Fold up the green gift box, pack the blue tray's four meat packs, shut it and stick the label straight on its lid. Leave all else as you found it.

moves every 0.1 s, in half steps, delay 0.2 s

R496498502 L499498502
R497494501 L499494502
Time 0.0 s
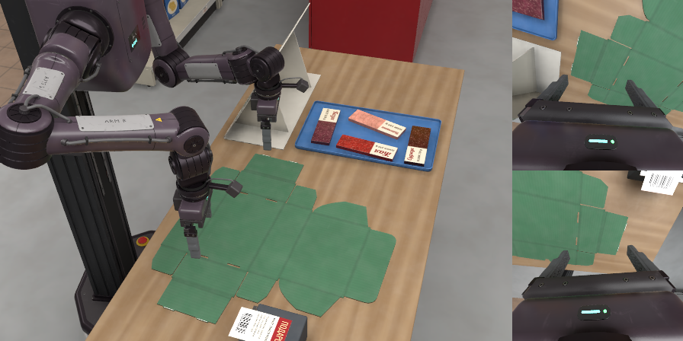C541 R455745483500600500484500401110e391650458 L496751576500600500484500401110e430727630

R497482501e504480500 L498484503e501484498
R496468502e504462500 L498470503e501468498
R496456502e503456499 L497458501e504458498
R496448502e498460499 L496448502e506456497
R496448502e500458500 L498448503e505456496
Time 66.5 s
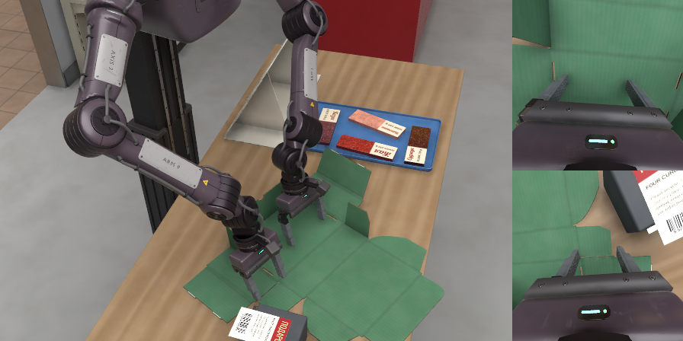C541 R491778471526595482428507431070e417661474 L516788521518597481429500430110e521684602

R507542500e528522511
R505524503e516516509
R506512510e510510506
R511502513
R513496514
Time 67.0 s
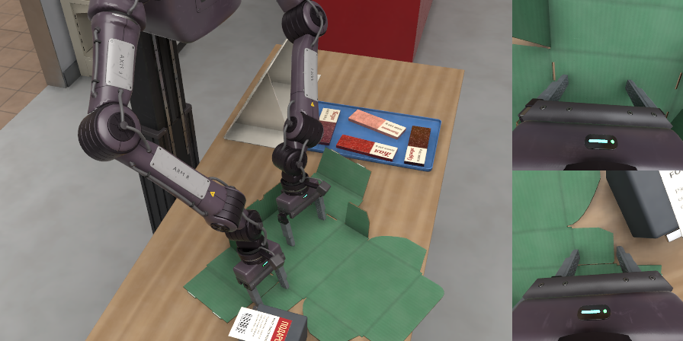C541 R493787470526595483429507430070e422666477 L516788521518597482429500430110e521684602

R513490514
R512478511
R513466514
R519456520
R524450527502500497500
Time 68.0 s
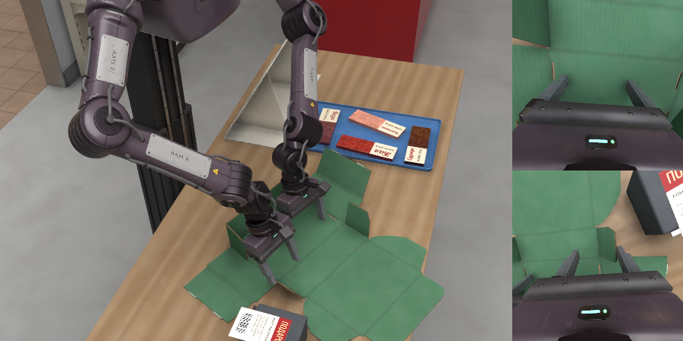C541 R502771479532594488430515430070e419661474 L516788521518597482429500430109e521684602

R536504537525500473500
R525528528525500473500
R519546520526500475500
R512556516520500481500
R510556515512500486500
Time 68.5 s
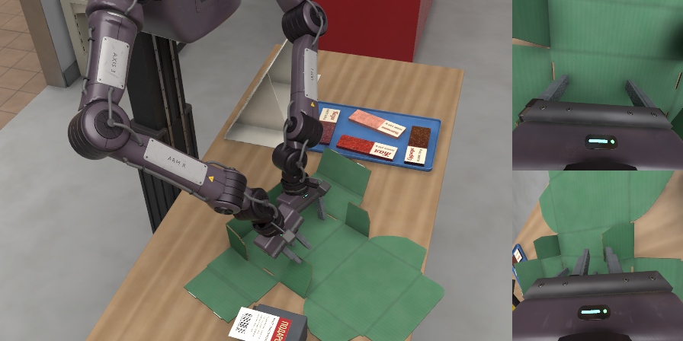C541 R512773489554584510437547438030e418663476 L516788521518597482429500430109e521684602

R506536510
R501508503
R491470492492500507500
R479440481485500514500e478450467
R465434464479500520500
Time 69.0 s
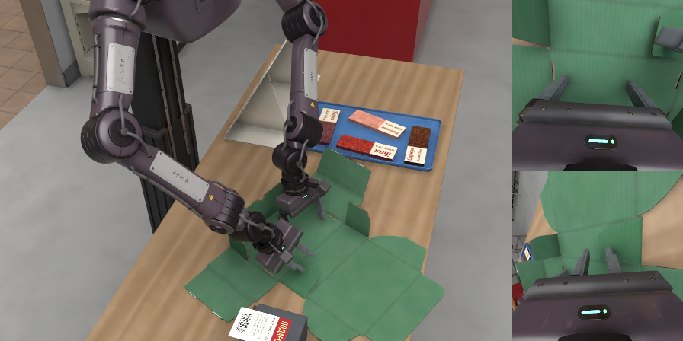C541 R513781491560579516441556442030e421671481 L516788521518597482429500430109e521684602

R458444457477500524515
R470442471477500524500
R484442488481498521540
R455478490490496522540
R415520484499494525540
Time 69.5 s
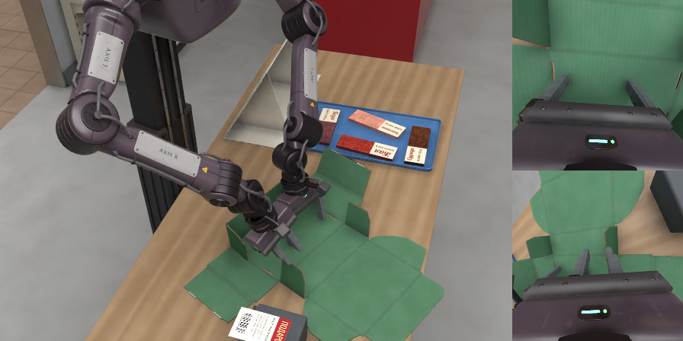C541 R505764483544590499433532433030e414658473 L516788521518597482429500430109e521684602

R394540481504492525534
R393542478505490524500
R394540481505490524500
R394540481502490524500e492490498
R395540479502490524500
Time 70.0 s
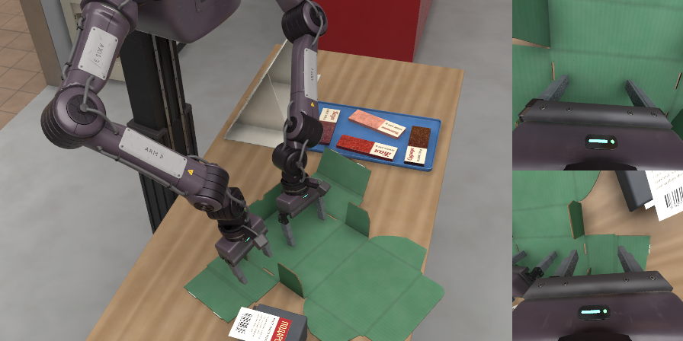C541 R481771478523597502432517428075e409653472 L516788521518597482429500430109e521684602

R404536479503492523500
R439522490503496515500
R480506498
hold
hold
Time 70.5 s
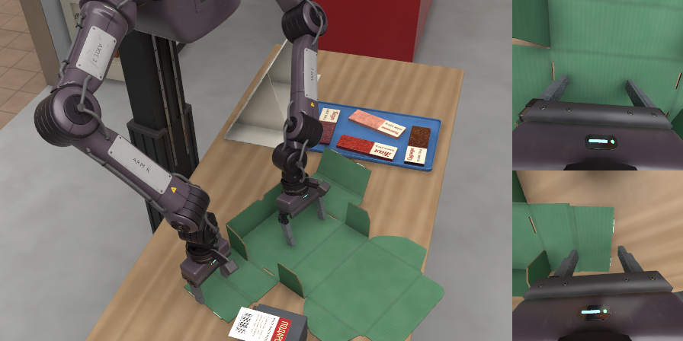C541 R458780473505600505435507424075e407652472 L516788521518597482429500430109e521684602

hold
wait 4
R503528502500498500500
R505552503
R502542504 L501510503
R501520503501500503500 L499510502
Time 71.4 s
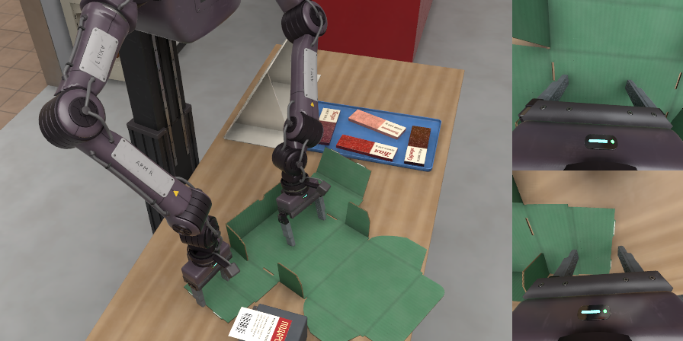C541 R459784473504600506436507424075e409654472 L516788521518597482429500430109e521684602

R505508507
R512502511 L497510501
R516500516 L496510500
R514500515 L495510497
R512496511
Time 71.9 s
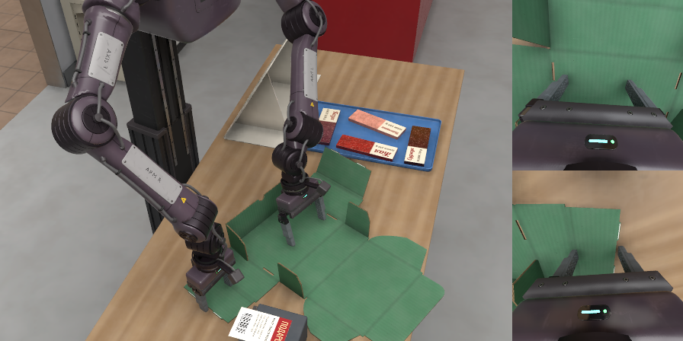C541 R460788474503600505435506424076e413659474 L516788521518597482429500430109e521684602

R512492511501498494500
R512488511497498489500
R512488511494500487500 L493510496
R514492512491500483500
R513496514488500477500
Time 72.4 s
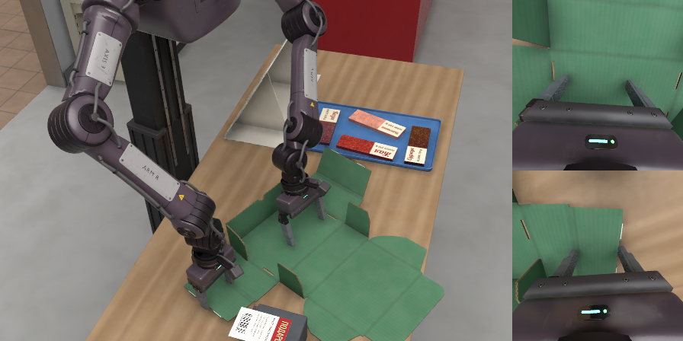C541 R461787475506600502435505424077e411658474 L516788521518597482429500430109e521684602

R512494511492504470500
R512488511498510467500 L497512501
R513482510504516465500
R515476511507518467500
R515470513510514474500
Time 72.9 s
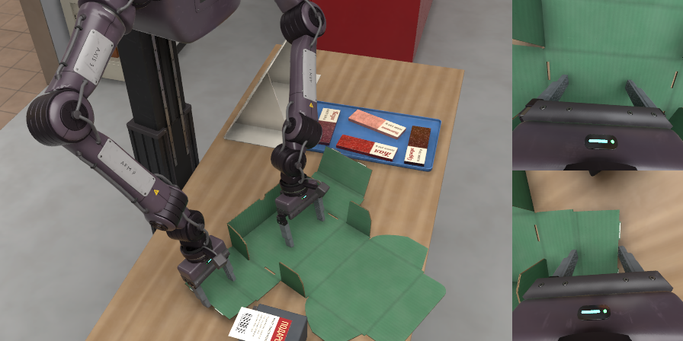C541 R462785475528596492433514427077e403655475 L516788520518597482428500430109e520684601

R519464520514506483500
R524462530509498500500
R529464537502490513500
R526478531501492510500
hold
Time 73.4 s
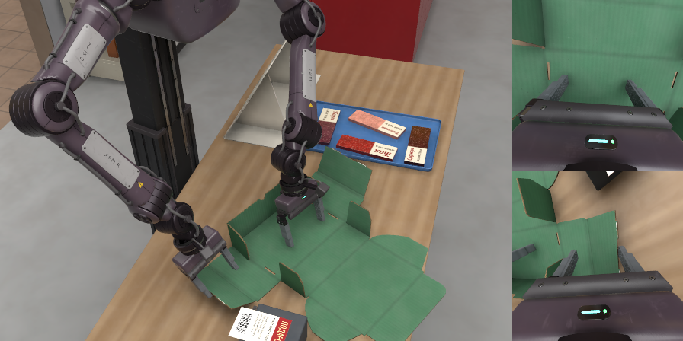C541 R465777477537593494430524433076e398649474 L516788520518597482428500430109e520684601

hold
L500510504
hold
R502498504
R504498505501498503460
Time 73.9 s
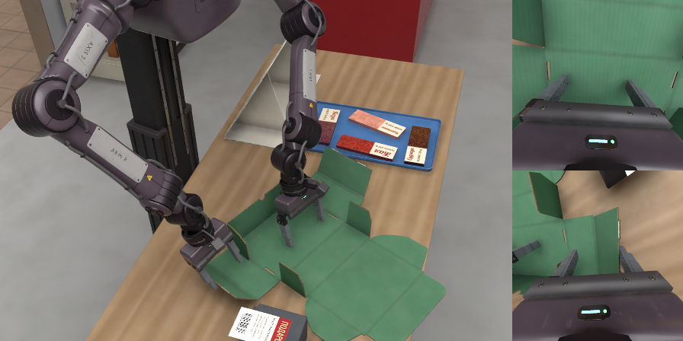C541 R467775480534594495431522431076e399649474 L516788520518597482428500430109e520684601

R509498508500496516460
R517500510500496528460e540516491
R518502508498498524500
R513506505492498514460
R504510505485500510468
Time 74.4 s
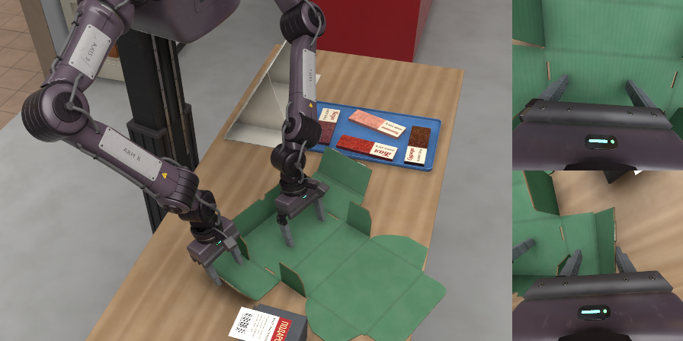C541 R469775481522598496430512430053e403650473 L516787520518597481429500430110e520684601

R501510503483500506464
R500506504489500503500
hold
hold
hold
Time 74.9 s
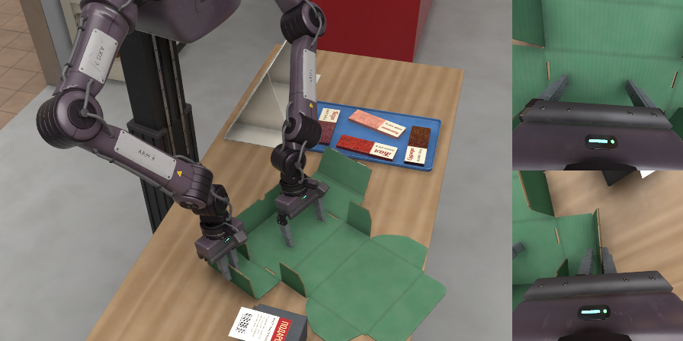C541 R469777481515598485429500429009e407655473 L516788520518597481429500430110e520684601

hold
R498500499498500503500
R501502503490500510500
R504502505482500520500
R505500507478500522500
R507498508478500522500
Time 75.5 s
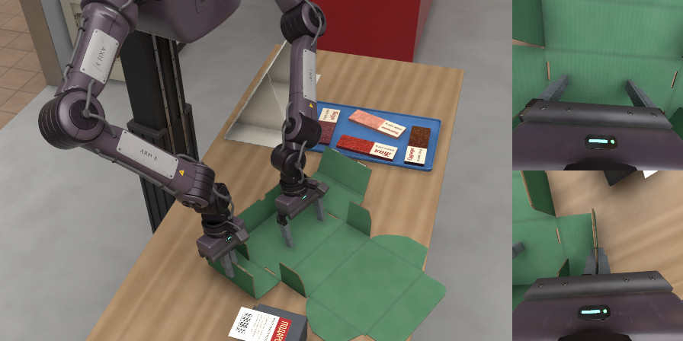C541 R470778481513598483430497429002e409656473 L515788520518597481429500430110e520684601

R507498508478500522500
R508494509479500520500
R506482506493500508500
R504468505508500493500
R507456508510500490500
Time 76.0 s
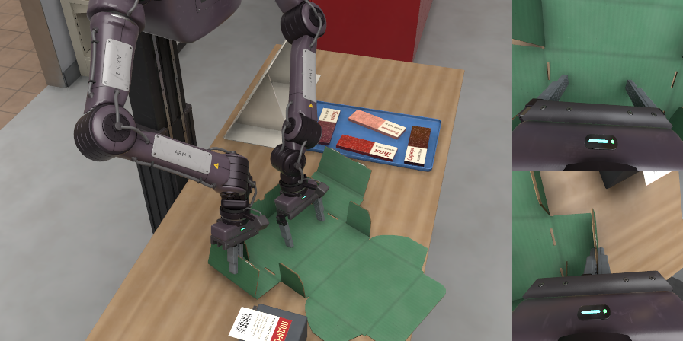C541 R472777483492592462433467433002e421667478 L515788520518597481429500430110e520684601

R511454513506500494500
R516454516505500496500e500486493
R520456521505500496500e507488492
R523460525
R521468524
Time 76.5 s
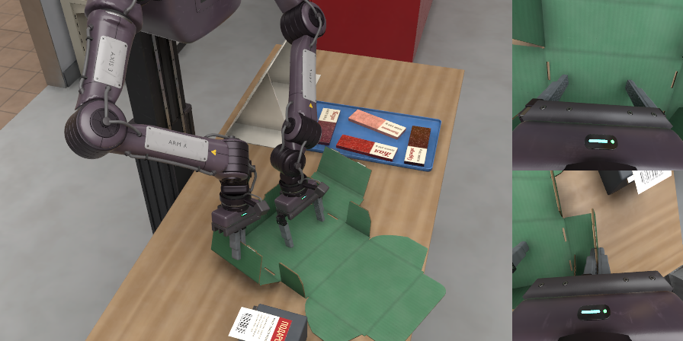C541 R475766486498595469432476431002e417662475 L515788520518597481429500430110e520684601

R514478515
R501492505501500498533
R483506490514500487500e442470492 L504514509
R470512476526500475500e403440488
R463510467530500471500
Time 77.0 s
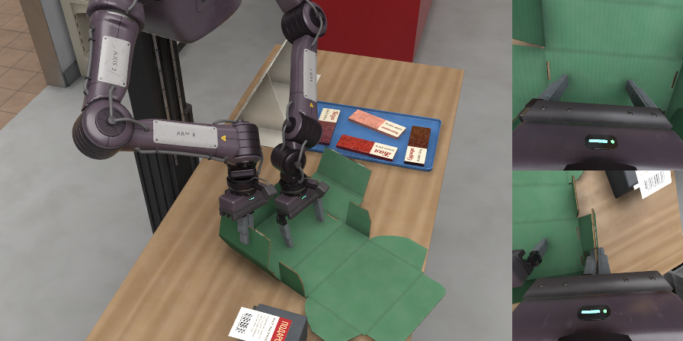C541 R479761490500596471431479431002e419662475 L515787520517597480429498430110e520684601

R466502467527500474500
R476468477513500485500 L505512507501498498500
R492440486504500498515
R533466487508500514500
R574514483516498528500
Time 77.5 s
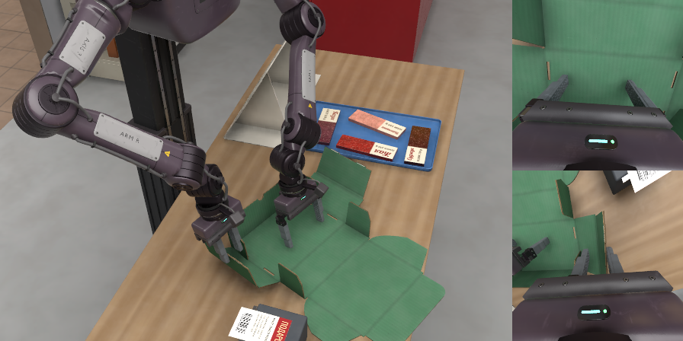C541 R471760482521597492430509429035e398645473 L515788520518597481428500430109e520684601

R595534483521498533500
R594534489521500533500e654572509
R579528495518500529500e654538512
R566522494515498522500e642512517
R555520492514498520500e636500527
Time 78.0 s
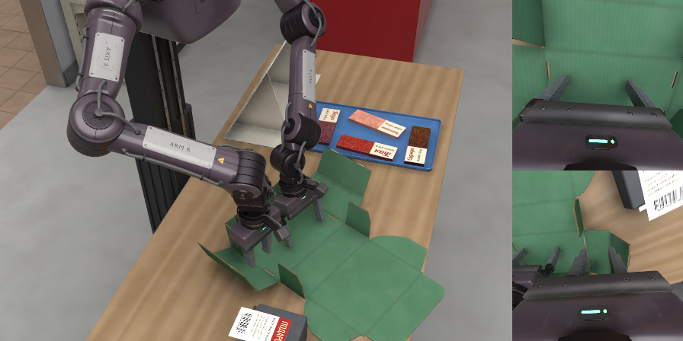C541 R488762478500600506429504430040e423659473 L515788520518597481428500430109e520684601

R548514493511498518500e624498537
R528506495e573498526
R507500500
hold
hold
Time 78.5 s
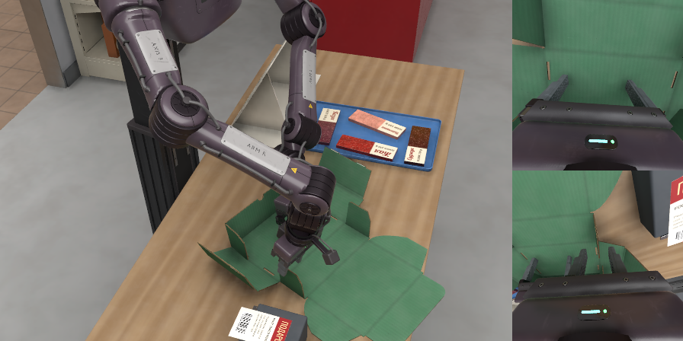C541 R503767476483597517430500429040e454660479 L515788520518597481428500430109e520684601

hold
R500520500500500500495 L503510506
R498542499 L502510504
R497550501
R497546501
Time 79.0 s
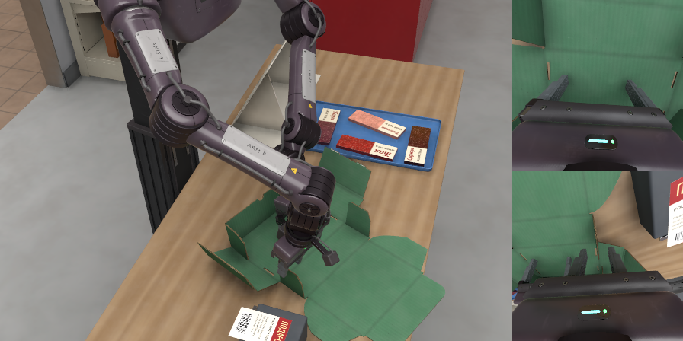C541 R502768475483597517430500429040e455661480 L515788520518597481428500430109e520684601

R500528504
R505508507498502499465
hold
R500498504500500500500 L501510503
hold
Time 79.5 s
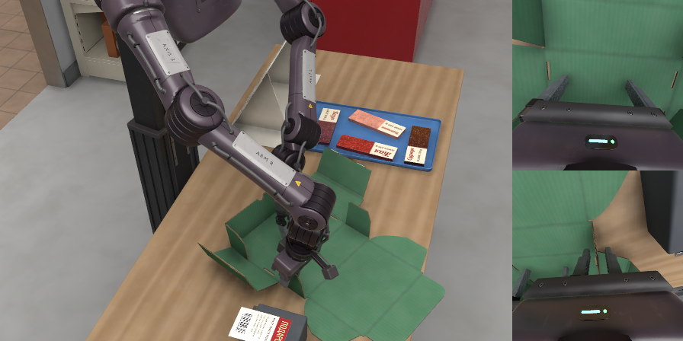C541 R502778476483597517429500429021e460665485 L515788520518597481428500430109e519684601

R496498500497500501500
R494496506490500494500
R494494510483500486500
R490492513477498475500e402502462
R487492515471498470500
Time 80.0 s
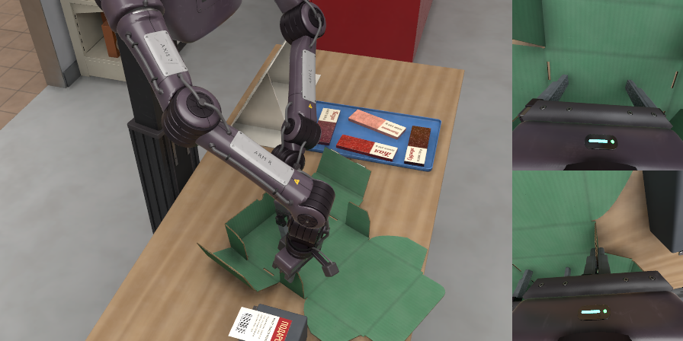C541 R503778477485598514429500429002e456665483 L515788520518597481428500430109e519684600

R486492517469500466500
R485494519467500465500
R484496521467500465500
R483500522467500465500
R483502522469500469500e467500502
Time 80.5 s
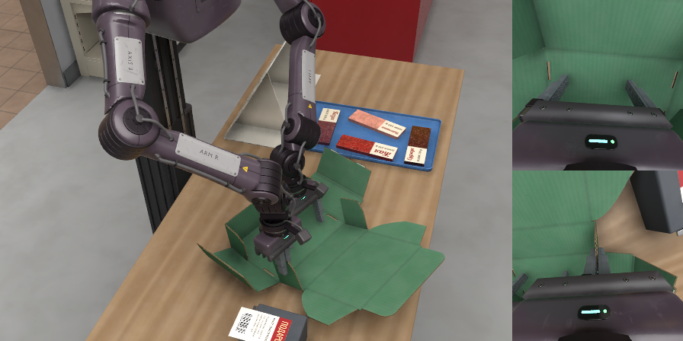C541 R500775480514598486429500429002e429663475 L515788519518597481429500430110e519684600

R483506522473500471500e490508506
R483508522477500475500
R479512525484500484500
R478516527498498496500
R473524531515498513500
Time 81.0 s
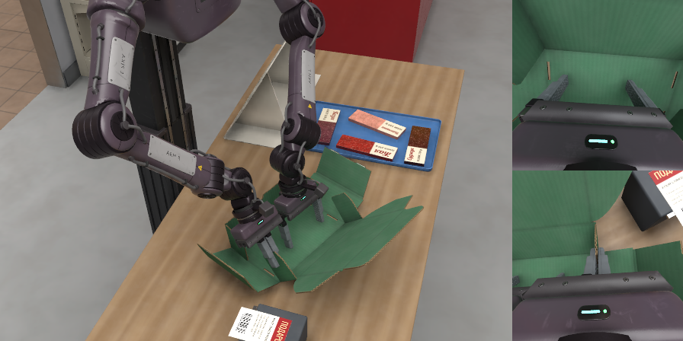C541 R496774484542580457429500429002e421664476 L515788519518597481429500430110e519684600

R468530535526498527500
R471532534532498532500
R472534532533498531500
R474532529531498530500
R476532526527498525500 L500494509
